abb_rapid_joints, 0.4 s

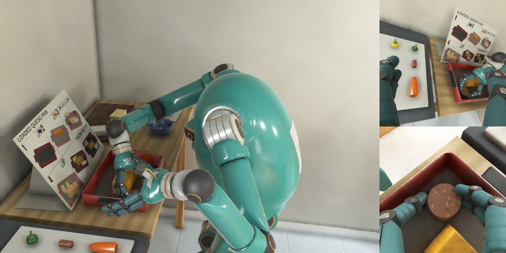R joints 82 10 -58 84 -91 75 -150, 320 219 32, -42 49 -77, 66 74 11, 46, tips 0 -32 145, 12 27 146, -12 35 147. L joints -10 38 84 129 -69 86 -87, 271 476 254, 86 -35 -37, -19 -89 41, 126, tips 0 75 145, 12 -74 147, -12 -74 147. Torso joints 432. Base. Camera 2 1232 824, 12 -89 -45, -99 -16 3
T_ROB_R: MoveAbsJ [82.4,9.8,-58.1,83.7,-91.2,75.4,-149.8], vmax, fine, tool0;
T_ROB_R: g_MoveTo 46.3;
T_ROB_R: Set_thumb [0.0,-32.4,145.3];
T_ROB_R: Set_index [11.5,26.8,145.7];
T_ROB_R: Set_middle [-11.5,35.1,146.7];
T_ROB_L: MoveAbsJ [-9.5,38.1,84.5,129.3,-69.4,86.2,-87.4], vmax, fine, tool0;
T_ROB_L: g_MoveTo 126.1;
T_ROB_L: Set_thumb [0.0,75.1,145.5];
T_ROB_L: Set_index [11.5,-74.1,146.5];
T_ROB_L: Set_middle [-11.5,-74.1,146.5];
Set_torso [432.3];
Set_base [0.0,0.0,0.0];

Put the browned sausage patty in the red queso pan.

T_ROB_R: MoveAbsJ [82.2,9.8,-58.3,83.6,-91.4,75.3,-149.9], vmax, fine, tool0;
T_ROB_R: g_MoveTo 48.0;
T_ROB_R: Set_thumb [0.0,-33.7,145.4];
T_ROB_R: Set_index [11.5,28.8,145.7];
T_ROB_R: Set_middle [-11.5,37.3,146.8];
T_ROB_L: Set_thumb [0.0,75.2,145.4];
Set_base [-0.1,0.0,0.0];
